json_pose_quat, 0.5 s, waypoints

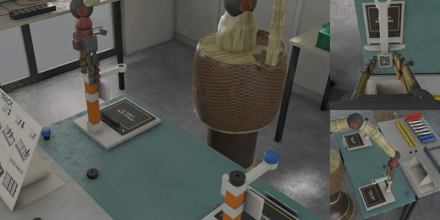R 639 -31 282, -1 0 -100, -45 89 0, 52. Base. Camera 757 1409 1050, -24 -80 -55, -96 28 1
{"arm": {"position": [0.639, -0.031, 0.282], "rotation": [0.006, 0.230, -0.973, 0.001], "gripper": 0.052}, "base": [0.000, 0.000, 0.000]}

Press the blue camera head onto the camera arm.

{"arm": {"position": [0.638, -0.031, 0.291], "rotation": [0.005, 0.230, -0.973, 0.001], "gripper": 0.058}}
